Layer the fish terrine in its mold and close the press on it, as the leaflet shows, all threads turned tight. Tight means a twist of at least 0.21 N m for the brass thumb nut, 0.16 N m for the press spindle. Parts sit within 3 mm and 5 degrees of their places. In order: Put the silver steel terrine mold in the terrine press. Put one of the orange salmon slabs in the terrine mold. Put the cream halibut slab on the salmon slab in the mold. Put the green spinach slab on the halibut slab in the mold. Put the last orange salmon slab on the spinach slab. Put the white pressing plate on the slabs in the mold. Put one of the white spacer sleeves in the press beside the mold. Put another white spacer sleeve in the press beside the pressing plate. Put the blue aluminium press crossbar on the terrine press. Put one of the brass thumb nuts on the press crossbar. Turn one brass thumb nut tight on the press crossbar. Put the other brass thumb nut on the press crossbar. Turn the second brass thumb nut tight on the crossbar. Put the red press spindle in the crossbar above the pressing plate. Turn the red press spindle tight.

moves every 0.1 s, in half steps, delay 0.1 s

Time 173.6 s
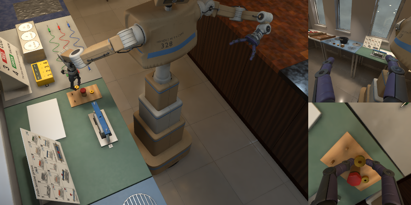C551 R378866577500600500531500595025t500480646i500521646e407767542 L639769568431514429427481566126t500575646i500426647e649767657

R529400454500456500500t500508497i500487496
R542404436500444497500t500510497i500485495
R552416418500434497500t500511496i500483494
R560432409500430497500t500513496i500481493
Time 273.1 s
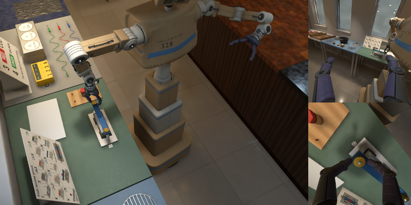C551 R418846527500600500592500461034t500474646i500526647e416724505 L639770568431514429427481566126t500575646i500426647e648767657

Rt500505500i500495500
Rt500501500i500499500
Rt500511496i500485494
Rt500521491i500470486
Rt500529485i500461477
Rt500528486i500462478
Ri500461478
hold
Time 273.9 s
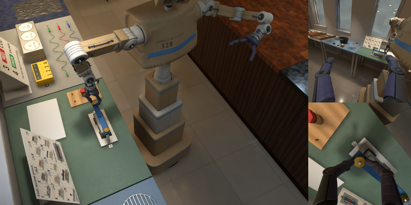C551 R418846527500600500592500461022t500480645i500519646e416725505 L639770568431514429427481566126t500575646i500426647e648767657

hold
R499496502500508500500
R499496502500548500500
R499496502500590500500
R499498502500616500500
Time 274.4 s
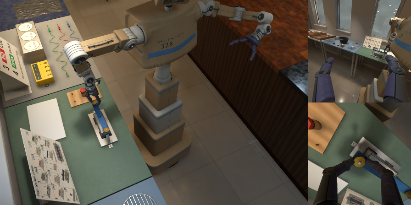C551 R418846526500600500582500443022t500480645i500519646e416724505 L639770568431514429427481566126t500575646i500426647e648767657

R505498507500612500500
R503496505500574500500
hold
hold
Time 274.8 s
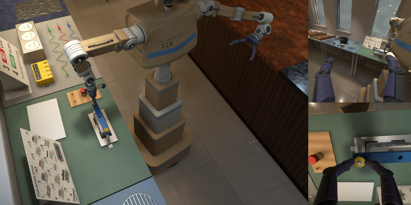C551 R418846527500600500534500406022t500480645i500519646e416724505 L639770568431514429427481566126t500575646i500426647e648767657

R499498502500504500500
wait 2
R499498502500532500500
R499498502500556500500
R499498502500548500500
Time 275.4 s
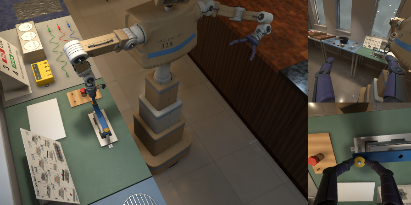C551 R418846527500600500528500404022t500480645i500519646e416724505 L639770568431514429427481566126t500575646i500426647e648767657

R489498501499522502500
hold
hold
Rt500520491i500471485
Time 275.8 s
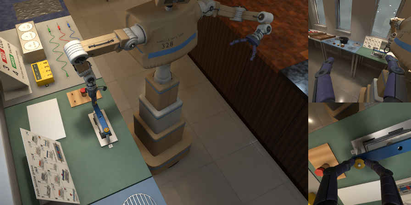C551 R420846527501600500507500400020t500481645i500518646e416725506 L639770568431514429427481566126t500575646i500426647e648767657

Rt500507498i500489497
Rt500499500i500501500
R489498501t500497500i500503500
Rt500496500i500504500
Rt500491500i500508500
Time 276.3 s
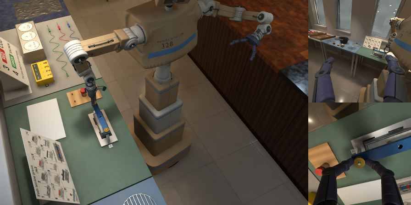C551 R419846527500600500507500400027t500478645i500521646e416724506 L639770568431514429427481566126t500575646i500426647e648767657

Rt500491501i500508500
Rt500496501i500505500
hold
Rt500501500
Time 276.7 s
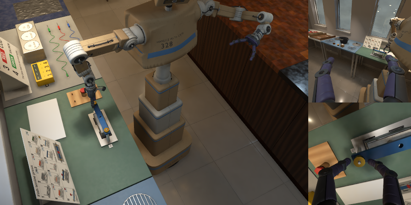C551 R418846527500600500507500400042t500470646i500529646e416724506 L639770568431514429427481566126t500575646i500426647e648767657

hold
hold
R499480502t500494500i500506500
R496460505
R488442516500494500500
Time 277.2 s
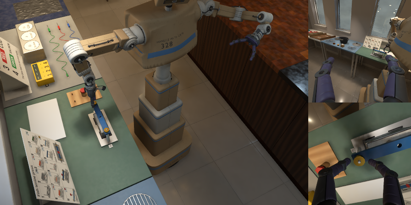C551 R418844526500600500507500400047t500467646i500531646e416723506 L639770568431514429427481566126t500575646i500426647e648767657

R479440534500488500500
R460464565500482500500
R440502591500478500500i500501500
R430526606500474500500
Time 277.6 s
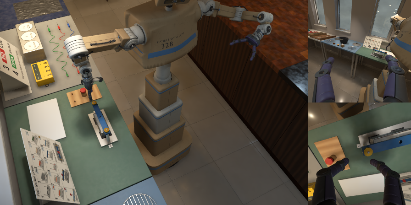C551 R413835536500600500516500401053t500465646i500534646e417717506 L639770568431514429427481566126t500575646i500426647e648767657

R427536606500474500500
R431544605500474500500e467642545
R435550600500478500500e471626567
R442556595499482502500
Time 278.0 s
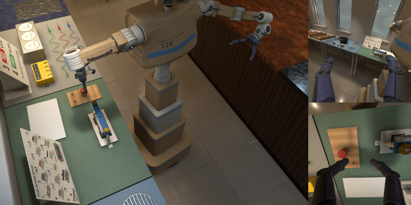C551 R399843556501600501534500406053t500465646i500535646e411741511 L639770568431514429427481566126t500575646i500426647e648767657

R455562574497486503500
R472556545497492503500
R486544522
R495524506
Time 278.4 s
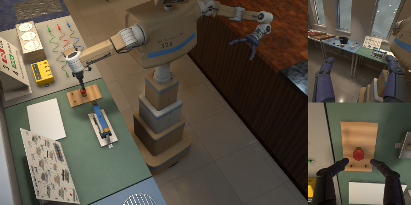C551 R391855569501600500542499409053t500465646i500535646e407759526 L639769568431514429427481566126t500575646i500426647e648767657

hold
hold
hold
hold
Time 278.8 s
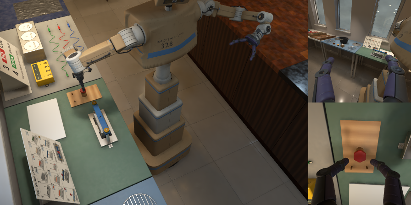C551 R390857570500600500542500409053t500465646i500535646e407761527 L639770568431514429427481566126t500575646i500426647e648767657

hold
hold
R498500499
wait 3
R500510500
R500522500500498500500
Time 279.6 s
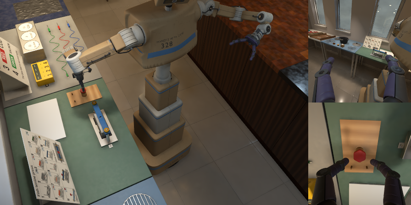C551 R390857569500600500542500409053t500465646i500535646e407761527 L639770568431514429427481566126t500575646i500426647e648767657

R500530500
R500532500
R500528500
R500522500
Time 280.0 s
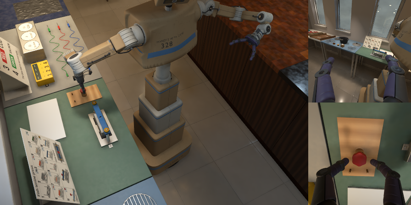C551 R390864569500600499542499409053t500465646i500535646e408763529 L639770568431514429427481566126t500575646i500426647e648767657

R500512500
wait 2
R500498500
Rt500505500i500495500
hold
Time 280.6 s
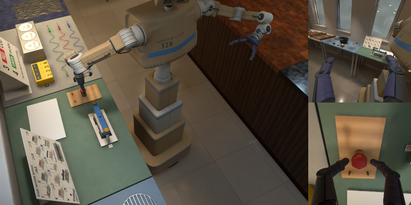C551 R390866569500600500542500409053t500465646i500535646e408765530 L639770568431514429427481566126t500575646i500426647e648767657

Rt500505500i500495500
Rt500505500i500495500
Rt500505500i500495500
Rt500505500i500495500
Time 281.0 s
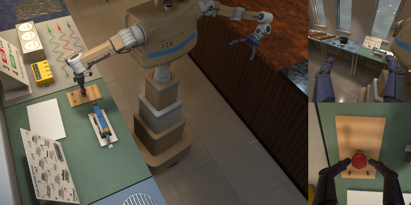C551 R390866569500600500542500409042t500471646i500529646e408765530 L639770568431514429427481566126t500575646i500426647e648767657

Rt500503499i500496499
Rt500509497i500487496
Rt500514495i500478493
Rt500516495i500476492
Rt500517495i500475492
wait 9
R500496500
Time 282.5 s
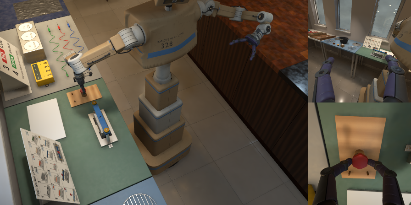C551 R390866569500600500542500409035t500475646i500526646e408765530 L639770568431514429427481566126t500575646i500426647e648767657

R500484500
R500470500
R499458502
R499450502
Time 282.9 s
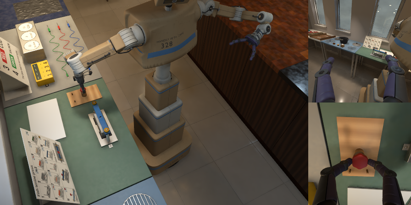C551 R390862569500600500542500409035t500475646i500526646e408763529 L639770568431514429427481566126t500575646i500426647e648767657

R499454502
R500466500501500498500
R502482501
R500492500
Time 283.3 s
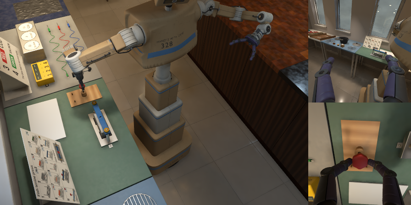C551 R390854569500600500542500409035t500475646i500526646e407759526 L639770568431514429427481566126t500575646i500426647e648767657

hold
hold
R500484500500488500500
R503466497500476500500
R505452491500458500500
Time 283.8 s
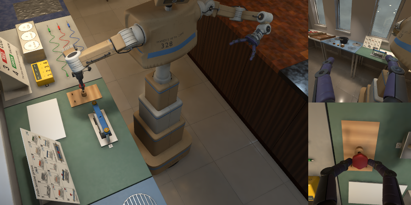C551 R390853569500600500545500411035t500475646i500526646e407758526 L639770568431514429427481566126t500575646i500426647e648767657

R510446485498442499500
R515444476498426499500
R518448470498418499500
R521456466498416499500
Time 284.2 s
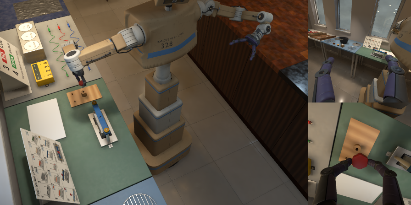C551 R392843566500600500575500434035t500475646i500526646e407751521 L639770568431514429427481566126t500575646i500426647e648767657

R524460463500412497500
R524466460501412498500
R524470460501414498500
R525474458500414497500
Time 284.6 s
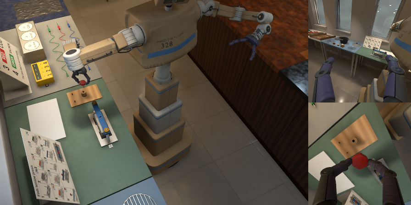C551 R397835558500600500599500489035t500475646i500526646e410742513 L639770568431514429427481566126t500575646i500426647e648767657

R525476458500414497500
R525478458500414497500
R525480458498414499500e528460464
R526484457500414500500e531460466
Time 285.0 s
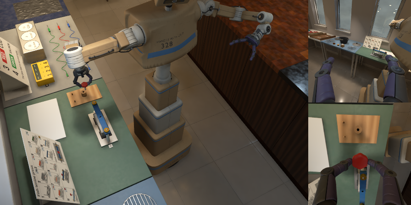C551 R402830549501600501588499548035t500475646i500526646e414732506 L639770568431514429427481566126t500575646i500426647e648767657

R526486457501412498500e532454472
R528486455501412498500
R528488455501414498500
R528490455500414500500
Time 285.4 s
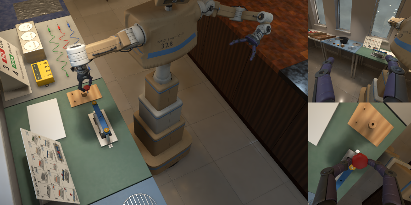C551 R408827540500600502545498589035t500475646i500526646e421723500 L639770568431514429427481566126t500575646i500426647e648767657

R528490455498414499500
R526492457501414498500
R525494456501414498500
R526496454500414500500
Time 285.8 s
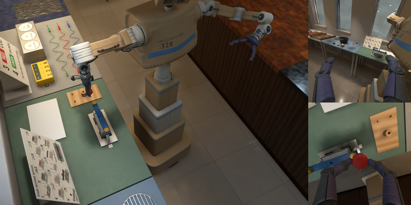C551 R414826531499600502485498599035t500475646i500526646e428716496 L639770568431514429427481566126t500575646i500426647e648767657

R528496455500414500500e541480480
R528498455500414500500e542484478
R528502455500416500500
R528504455500416500500
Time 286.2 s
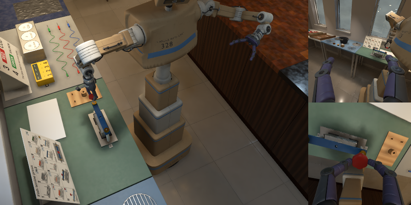C551 R419826521498600502431497572035t500475646i500526646e436711491 L639770568431514429427481566126t500575646i500426647e648767657

R528506455500414500500
R528508453500412500500e536496483
R528512455500416500500e525496490
R524518460500424500500e507496498
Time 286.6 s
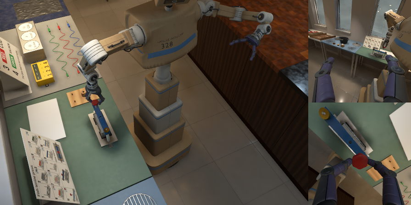C551 R425827513497600501404497527035t500475646i500526646e443709488 L639770568431514429427481566126t500575646i500426647e648767657

R521522466498438499500e503504497
R514524478500462500500e505516491
R509526484500480500500e499520492
R504516493
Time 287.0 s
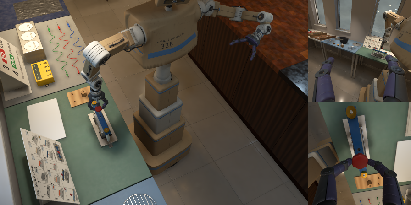C551 R430832504497600499403497475035t500475646i500526646e444710487 L639770568431514429427481566126t500575646i500426647e648767657

R501506498
hold
hold
hold
hold
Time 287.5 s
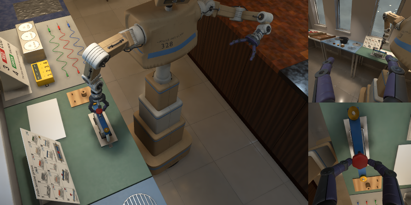C551 R430835503497600499404497473035t500475646i500526646e443712487 L639770568431514429427481566126t500575646i500426647e648767657

hold
R499496504
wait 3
R497504497
R498510496
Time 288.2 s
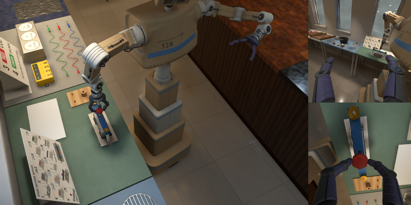C551 R431834503497600499404497473035t500475646i500526646e443712487 L639770568431514429427481566126t500575646i500426647e648767657

R498512496
R498510499e485506505
R499508502e482504508
R500506503e481504510
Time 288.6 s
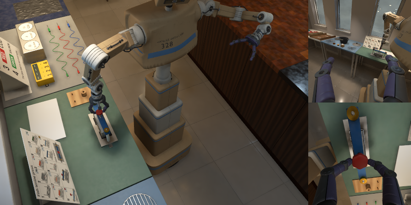C551 R430837502497600499404497473035t500475646i500526646e442714487 L639770568431514429427481566126t500575646i500426647e648767657

R499504502e490504505
R499500502e500502500
hold
hold
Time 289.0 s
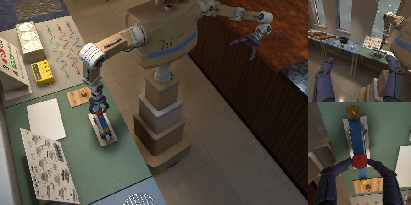C551 R431838502497600499404497473035t500474646i500526646e439714488 L639770568431514429427481566126t500575646i500426647e648767657

R499500502498546499500
R499500502499594502500
R500500500500616500500e493498505
R500500500500620500500
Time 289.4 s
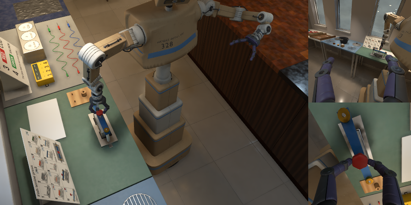C551 R431838502497600500400497503035t500474646i500526646e439714489 L639770568431514429427481566126t500575646i500426647e648767657

R498500499500620500500e493498505
R498500499500620500500
R498500499500618500500
R497500500500622500500e492500506
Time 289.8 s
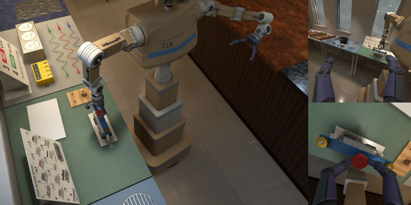C551 R431838502497600502428497569035t500474646i500526646e437713490 L639770568431514429427481566126t500575646i500426647e648767657

R497500500500620500500
R496500499500620500500
R496500499500618500500
R496500502502618501500
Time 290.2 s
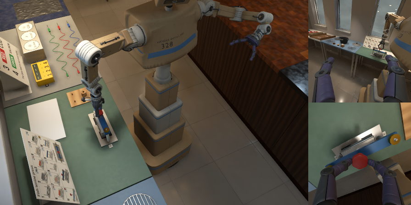C551 R431838501500600503515497599035t500475646i500526646e434712492 L639770568431514429427481566126t500575646i500426647e648767657

R496500502502618501500e488502508
R496500502500620500500
R496500502500618500500
R496500502500620500500
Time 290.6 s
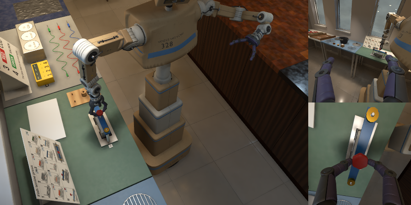C551 R431838501502600502583497556035t500475646i500526646e431712495 L639770568431514429427481566126t500575646i500426647e648767657

R496500502500620500500e489502509
R497500503500618500500
R497500503500618500500
R497500503500618500500
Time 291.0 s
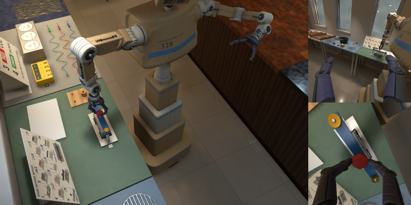C551 R430839501503600500597497475035t500475646i500526646e428712497 L639770568431514429427481566126t500575646i500426647e648767657

R497500503500620500500e492502506
R497500503500618500500
R497500503500620500500
R499500504500622500500
